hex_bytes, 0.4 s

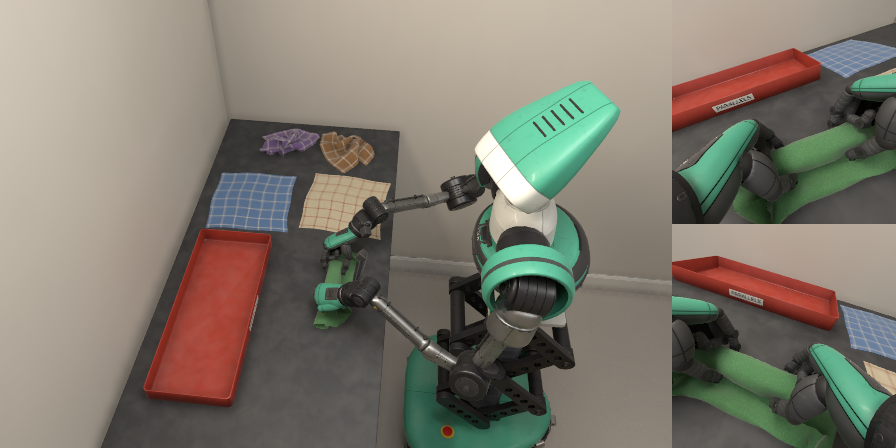R -6 1365 1071, -5 91 -41, -99 0 12, 18, tips 16 23 124, 16 68 125, 6 45 63, -10 43 56, -22 42 51. L -20 1364 971, 5 91 40, 99 0 -13, 18, tips 15 -24 124, 15 -69 125, 6 -45 63, -10 -43 56, -22 -42 51. Base. Camera 2229, 0 74 68, 100 0 0

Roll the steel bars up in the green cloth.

80A80D7DE800800800F7280080080080080080080080080080080080080080080081B7EF7D8800800800F7A8057E87F6800800800800800800800800800800800800800800800
